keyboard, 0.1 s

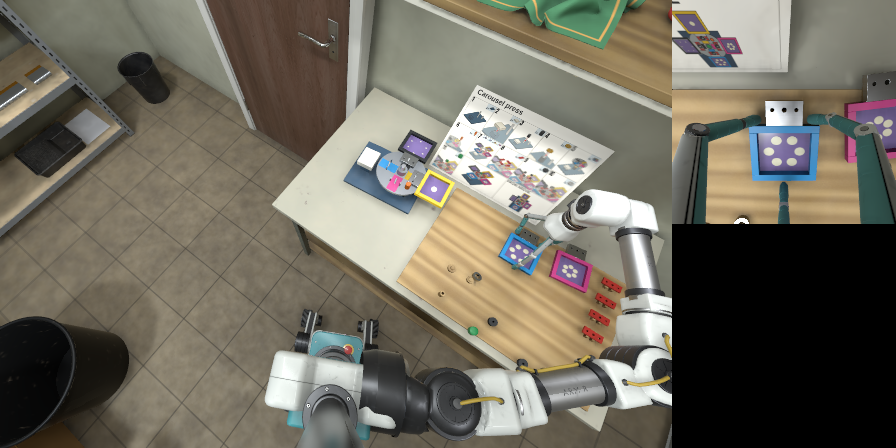R 626 932 289, 1 100 0, 41 0 -91, 113, tips 0 -46 200, 41 23 200, -83 48 199. Base. Camera 959, -1 93 36, 100 1 0

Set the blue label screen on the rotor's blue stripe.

> f2
